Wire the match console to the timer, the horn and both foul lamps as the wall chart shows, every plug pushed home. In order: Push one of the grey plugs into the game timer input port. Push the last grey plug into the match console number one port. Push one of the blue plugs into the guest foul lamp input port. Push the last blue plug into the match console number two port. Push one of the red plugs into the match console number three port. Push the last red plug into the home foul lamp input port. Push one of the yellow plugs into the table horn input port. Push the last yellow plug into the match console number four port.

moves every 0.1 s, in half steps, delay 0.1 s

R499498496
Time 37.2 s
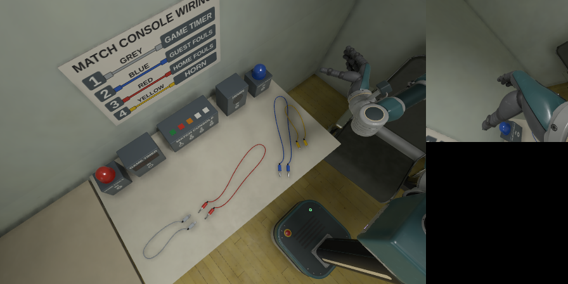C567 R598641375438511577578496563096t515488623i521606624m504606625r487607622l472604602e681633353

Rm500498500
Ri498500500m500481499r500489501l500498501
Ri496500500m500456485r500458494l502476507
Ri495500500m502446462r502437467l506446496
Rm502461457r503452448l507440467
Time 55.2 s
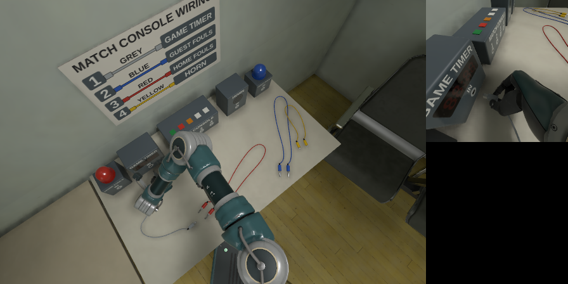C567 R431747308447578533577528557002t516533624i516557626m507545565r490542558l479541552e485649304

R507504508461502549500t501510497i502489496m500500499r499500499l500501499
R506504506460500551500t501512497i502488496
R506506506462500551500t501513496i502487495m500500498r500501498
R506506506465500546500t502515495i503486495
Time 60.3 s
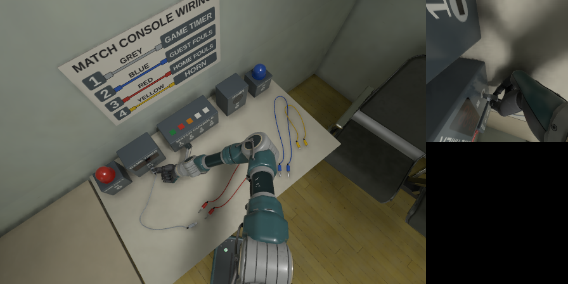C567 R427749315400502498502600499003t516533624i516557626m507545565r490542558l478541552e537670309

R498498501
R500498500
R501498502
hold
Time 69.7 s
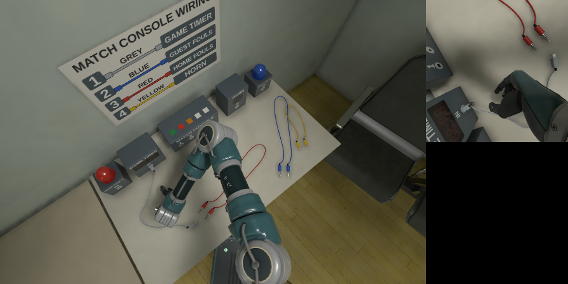C567 R445739289445554563563577488013t515527625i515567625m506544574r490540566l479539560e496653309

R511496433489550460500
R511498433485550461500
R512500435482550464500
R513502437480550465500
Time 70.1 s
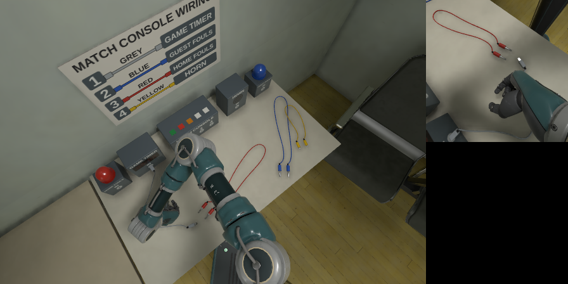C567 R449739278480568570573558464013t515527625i515567625m506544574r490540566l479539560e486656303

R513506439476548466500
R514510441474548466500
R515512442472546472500
R516512446470544474500
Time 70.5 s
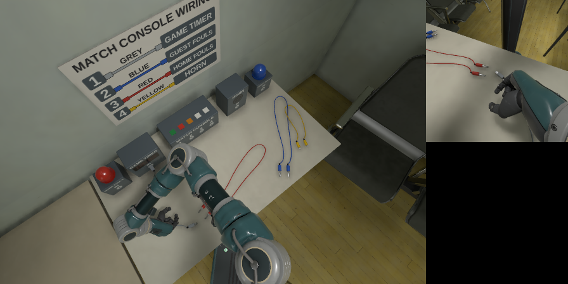C567 R453741266520579558567532433013t515527625i515567625m506544574r490540566l479539560e480661298

R514512453472540480500
R512510460477534482500
R509508470483526487500
R509506476486518490500
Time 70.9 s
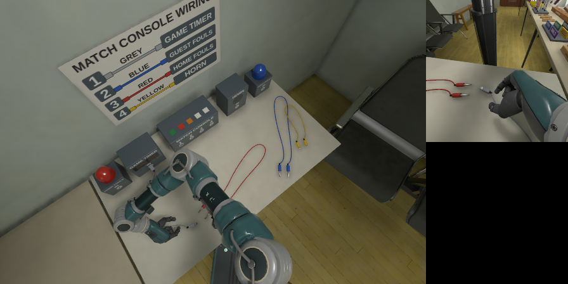C567 R457743254548582531547506412013t515527625i515567625m506544574r490540566l479539560e482668295

R506504485492510494500
R504502492497504499500
hold
hold
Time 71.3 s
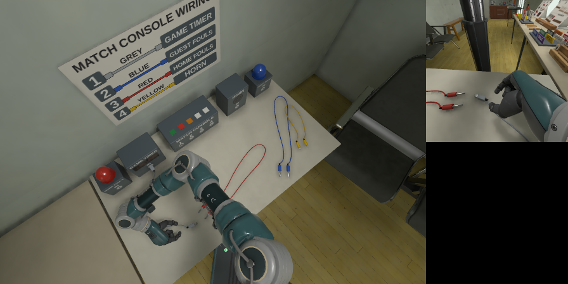C567 R458744252552582524541500409013t515527625i515567625m506544574r490540566l479539560e482670295

hold
hold
hold
R504500499
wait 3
R513508500500502500500
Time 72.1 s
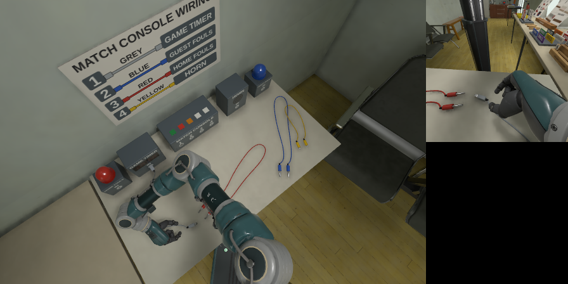C567 R458744252552582524541500409013t515527625i515567625m506544574r490540566l479539560e482670295

R524516503500506500500e514500510
R540528506500508500500e524502515
R545534508500508500500
R542540507500506500500
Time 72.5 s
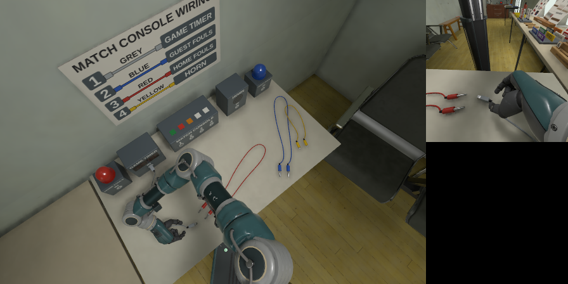C567 R463748253553582522538500407013t515527625i515567625m506544574r490540566l479539560e485670297

R534538506500506500500
R522532501
R513526502
R504516499
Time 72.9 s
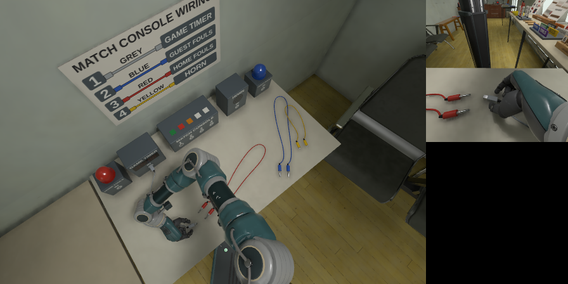C567 R469756254554582520534500406013t515527625i515567625m506544574r490540566l479539560e489672298

hold
R501500497
hold
Rt498500499
hold
Rt498499499i500501500
Rt499504500i500495500
hold
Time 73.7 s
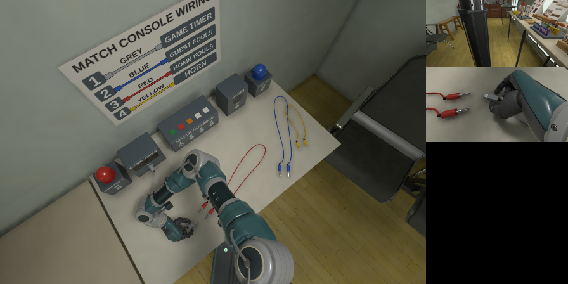C567 R469757254554582520534500406013t515527624i515566625m506544574r490540566l479539560e489673298

R501502497i500495500
Rt500504500i501495500
Ri501495500
R502500499t499504500i500495500
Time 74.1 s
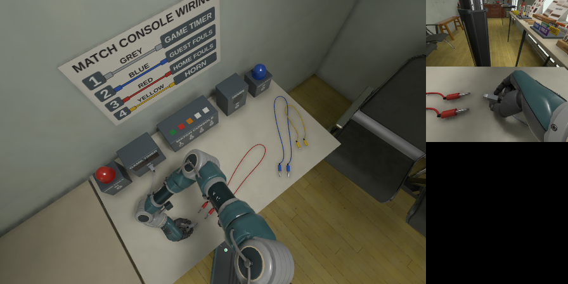C567 R469757254554582520534500406007t516530624i516561626m506544574r490540566l479539560e489673298

Rt499504500i500495500
Rt499501499i500498499
Rt500505498i501494497m500500499r500500499l500500499
Rt500509497i502490496m500500497r500500497l500500497
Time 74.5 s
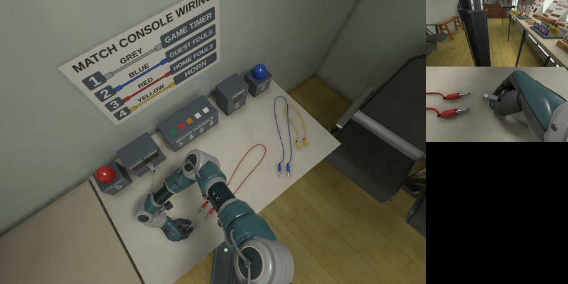C567 R469757254554582520534500406003t516532624i516557626m506544574r490540566l479539560e489673298

Rt500506498i501494498l501500497
R503500497t500505499i501496499m500500497r500500497
Rm500500497r500500497l500500498
Rm500500497l500500498
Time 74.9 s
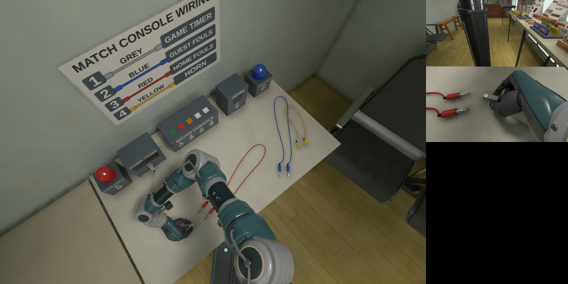C567 R469757254554582520534500406003t516532624i516557625m506544570r490540562l479539557e490673298

Ri500496499m500500497r500501498l500501498
Ri500495499
Rl500501499
Ri501495498r499501499
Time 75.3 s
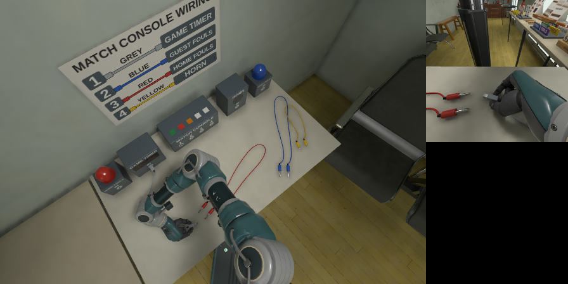C567 R469757254554582520534500406003t516533624i516557626m506544567r490541560l479540554e490673298

Rt500507498i501494498m500500499l500500499
R502490499t500506498i501495498r500501499
R503470501500498500500r500501499
R501452515500488500500m500500499
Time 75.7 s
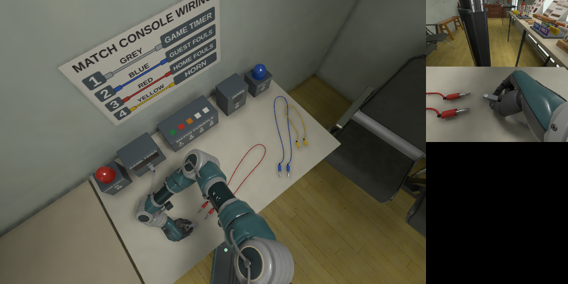C567 R469757254554582520535500406003t516533624i516557625m507544566r490542559l478541554e490673298

R503446535500472500500
R504450556500456500500t500506499i501494498r500500499
R506456570500446500500t500508498i501492497m500500499l500501499
R506462576500440500500t501510498i502491497m500501498r500501498l500501498
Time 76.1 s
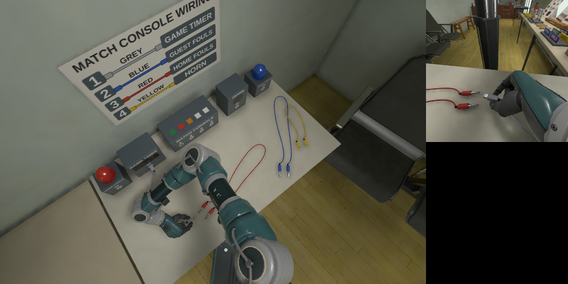C567 R469747261549582529550500413003t516533624i516557625m507544566r490542558l478541553e490668301

R508466580501438497500t501511497i501490497e496468512
R509474579501436497500t501512496i501488496
R510480581502436499500t501513496i502486495m500500499r500500499
R510488581500438500500
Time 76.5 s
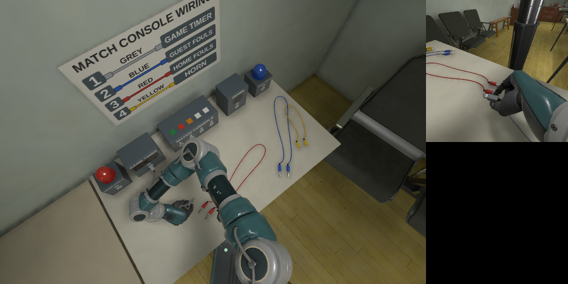C567 R470741278534582546581500442002t516534624i516557625m507545564r490543557l478542551e490662304

R509492583502438499500
R510498581502438499500
R510500581502436499500
R511500583500436500500
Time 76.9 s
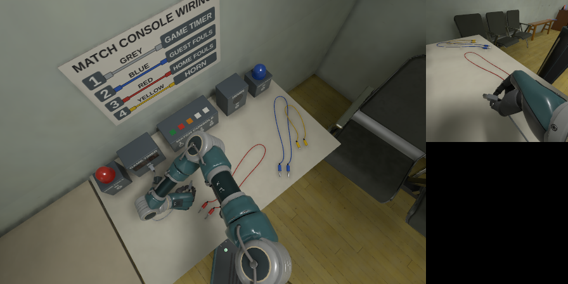C567 R471739295511582556598500481002t516534624i516556625m507545563r490543556l478542551e495658307

R511502583500438500500
R510504581500440500500
R509504577502442499500e554470522
R507504571502446499500e551470519
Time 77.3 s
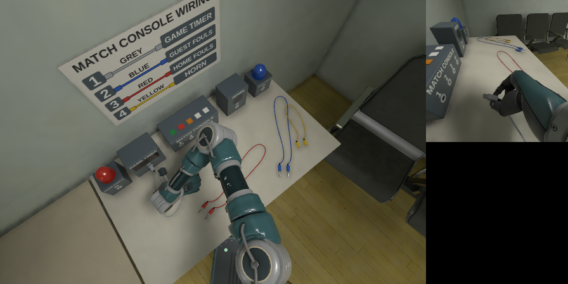C567 R471740312487582555597500524002t516534624i516556625m507545563r490543556l478542551e504652312

R508504561500454500500
R506504549500464500500
R505502534501474502500
R503500520501484502500
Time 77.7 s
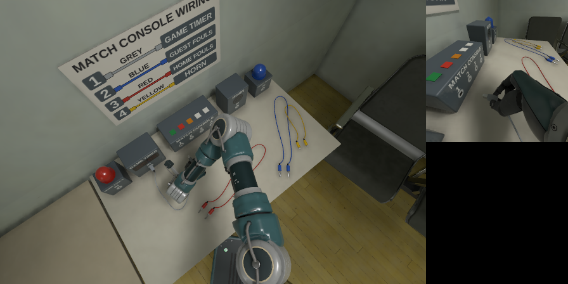C567 R472741325470582549585499553002t516534624i516556625m507545563r490543556l478542551e514647316

R503500508500492500500t501509497i501491497
R503498501t501505498i501495498
Rm500500501r500500501
Rl501500501
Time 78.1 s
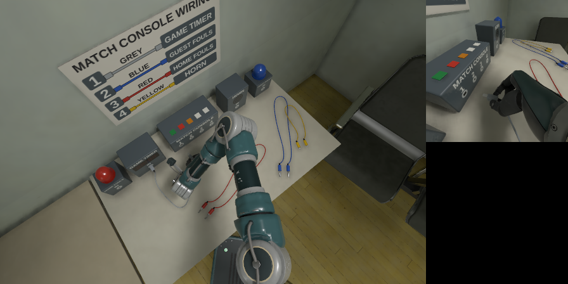C567 R472741328466582546580500560003t516533624i516557625m507545563r490543556l478542551e517646316

Rt501506499
R501500496
R498500494 B500499498
R495498491500498500500 B500498497
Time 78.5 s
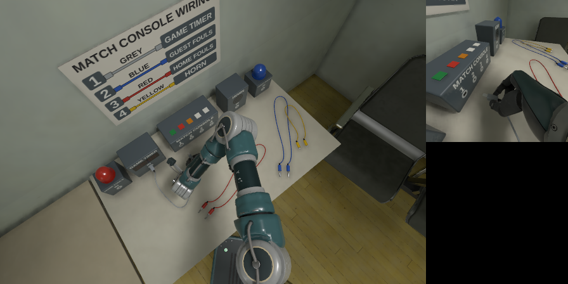C567 R472741328466582546580500560003t516533624i516557625m507545564r490543557l479542552e517646316

R492498490 B500498495
R487498487 B499497494
R485498486500498500500 B499497493
R484498482500496500500 B499496492
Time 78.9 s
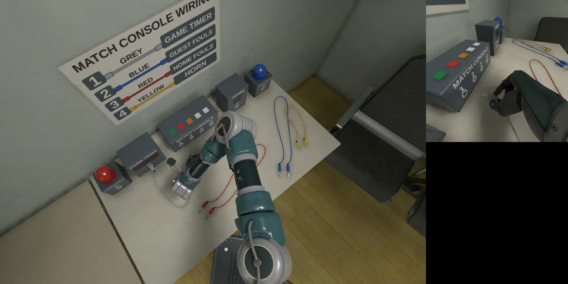C567 R472741328466582546581500559003t516533624i516557625m507545564r490543557l479542552e517647317

R483500480501496502500 B499495491
R478500478501496502500 B499494489
R475498477500494500500 B499494488
R472498473500494500500 B499494487
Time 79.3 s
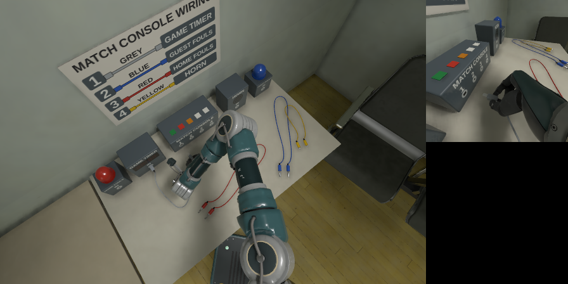C567 R472741328466582546580500559003t516533624i516557625m507545564r490543557l479542552e518648319

R469498470500494500500 B499493486
R468500468500494500500 B499493485
R466498469500494500500 B499492484
R464498468500494500500 B499492483
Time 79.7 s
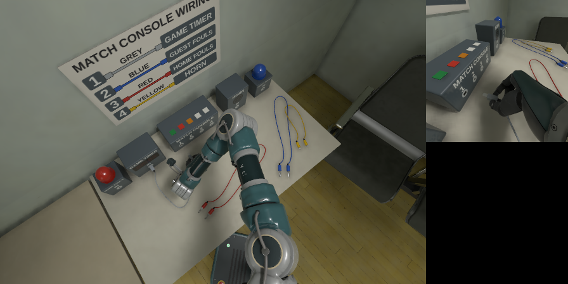C567 R472741328466582546580500560003t516533624i516557625m507545564r490543557l479542552e518650321

R461498465500492500500 B498491482
R460500463500492500500 B498491480
R459498459501492502500 B498490480
R457498460501492502500 B498489479
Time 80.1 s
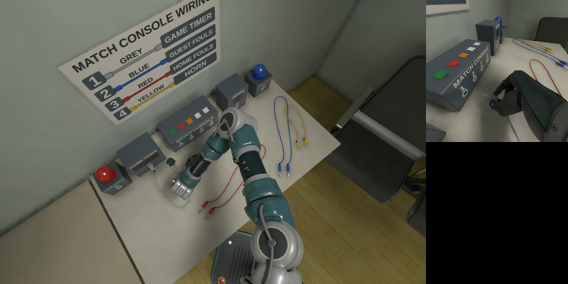C567 R472741328466582546580500560003t516533624i516557625m507545564r490543557l479542552e519652323

R454500456500490500500 B498489478
R452500457500490500500 B498489477
R451498455500490500500e450508483 B498489477
R449498454500490500500 B498488476
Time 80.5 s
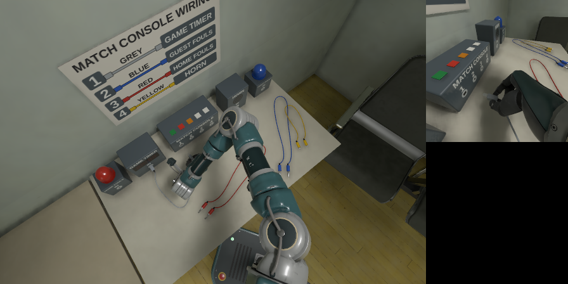C567 R472741328466582546580500560003t516533624i516557625m507545564r490543557l479542552e520655326

R448498452500490500500 B498488475
R448500450500490500500 B498488475
R448498450500490500500 B498488475
R447498448500490500500 B498487474
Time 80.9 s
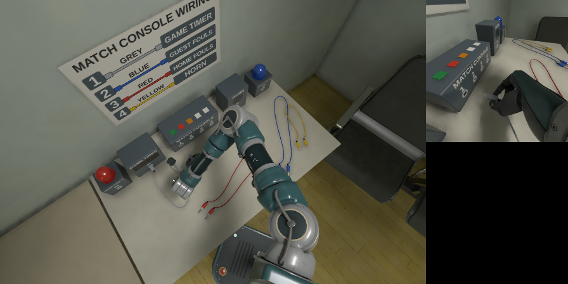C567 R472741328466582546580500560003t516533624i516557625m507545564r490543557l479542552e521658328

R445498449501490502500 B497487473
R445500449501490502500 B497487474
R445500449500490500500 B497487474
R442498447500488500500 B498487473
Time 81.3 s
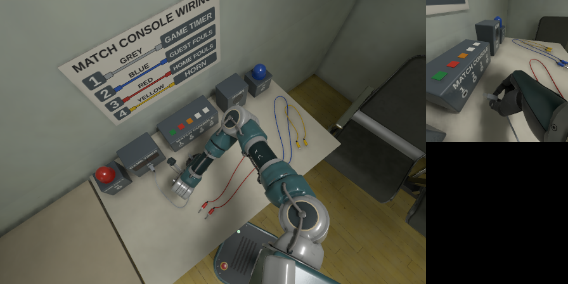C567 R472741328466582546580500559003t516533624i516557625m507545564r490543557l479542552e522660329

R441498448500488500500 B498487472
R442498447500488500500 B498487473
R444498447500490500500 B497487473
R444498447501490502500 B497487473
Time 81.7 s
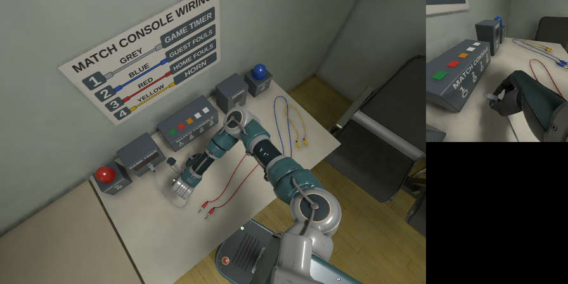C567 R472741328466582546580500560003t516533624i516557625m507545564r490543557l479542552e524663330

R444498447501488502500 B497487473
R442500447500488500500 B498487474
R443500449500490500500 B498487474
R445498449500490500500 B498487474
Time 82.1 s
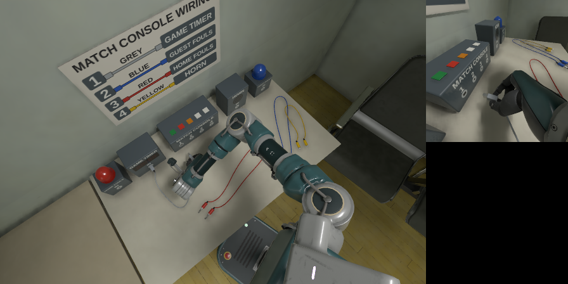C567 R472741328466582546580500560003t516533624i516557625m507545564r490543557l479542552e526665329

R446498451500490500500 B498487474
R448498452500490500500 B498487475
R448500452500490500500 B498488475
R450498451501490502500 B497488476
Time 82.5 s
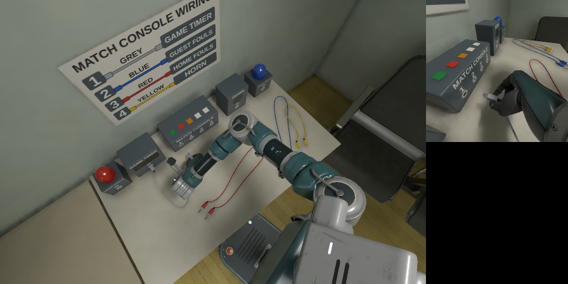C567 R472741328466582546581500559003t516533624i516557625m507545564r490543557l479542552e528667328

R451498453501490502500 B498489476
R451498455500490500500 B498489477
R453500459500490500500 B498490478
R454500458500490500500 B498489479
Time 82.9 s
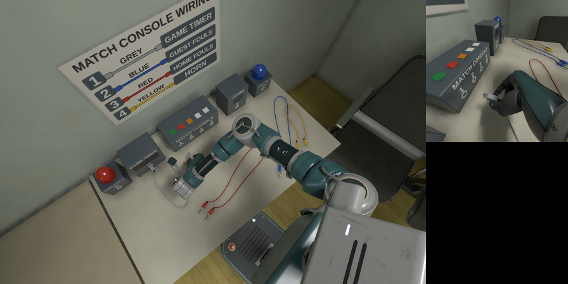C567 R472741328466582546580500559003t516533624i516557625m507545564r490543557l479542552e530668326

R459498459500492500500 B498490480
R460498461500492500500 B498490480
R461500465500492500500 B498491481
R461500465502492499500 B499491482
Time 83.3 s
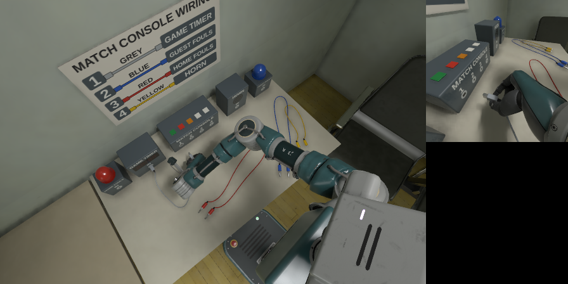C567 R473741328466582546580500559003t516533624i516557625m507545564r490543557l479542552e533669324

R464498468501494502500 B499492484
R466498469501494502500 B499493485
R470498472500494500500 B499493486
R472498473500494500500 B499493487
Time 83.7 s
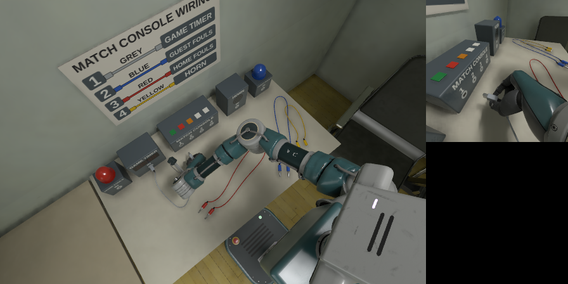C567 R473741329466582546580500559003t516533624i516557625m507545564r490543557l479542552e535669321

R475498477500496500500 B499494488
R478500478500496500500 B499495489
R479500480500496500500 B499496490
R482498483500496500500 B499496491
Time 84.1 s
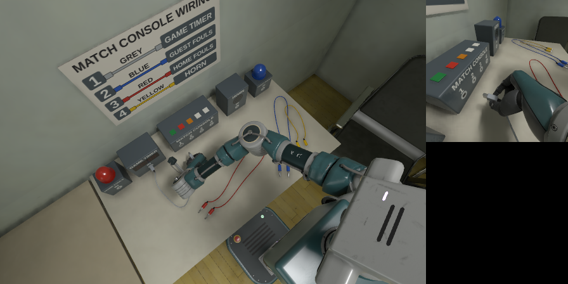C567 R473741329466582546581500559003t516533624i516557625m507545564r490543557l479542552e536670319

R485498486 B499496492
R489498487500498500500 B499497494
R491500491 B500498496
R493500492500498500500 B500498497
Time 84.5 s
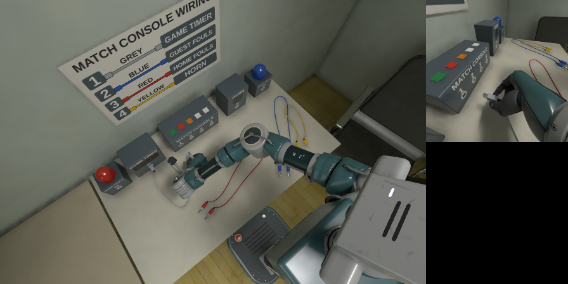C567 R473741329466582546581500559003t516533624i516557625m507545564r490543557l479542552e537670318

hold
hold
R501498497
hold
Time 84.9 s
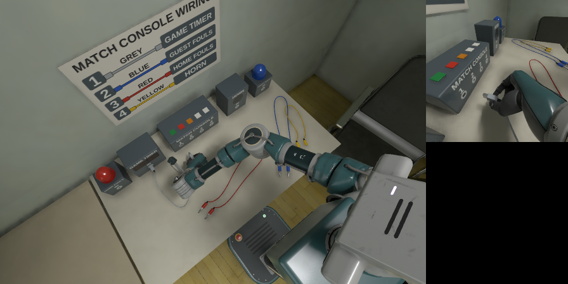C567 R473741329466582546581500559003t516533624i516557625m507545564r490543557l479542552e537670318

hold
hold
R492512496e487498485
R483524499e476494472
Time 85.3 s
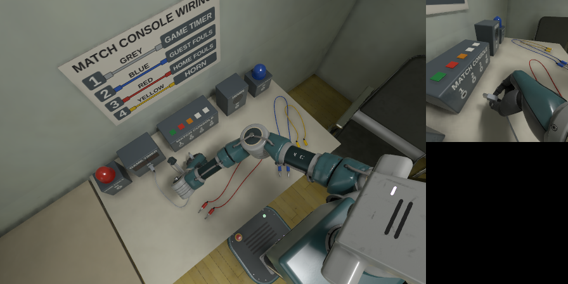C567 R473741329466582546581500559003t516533624i516557625m507545564r490543557l479542552e537670317

R473526513502498499500e463480466
R468520532t500508497m500499501e454460463
R472512537t500510497i501493498m500499500e454454463
R478506528t500511497i501491497m500500499r500500499l500500499e462458462
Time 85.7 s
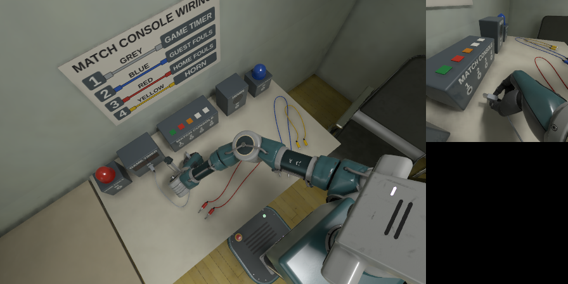C567 R467747333466582547580499560002t516533624i516557625m507544565r490543557l479542552e530666311

R490502514i502489496e474476473
Rt501512496i502487495
Rt501511496i502488496m500500499
Rt501506498i501493498
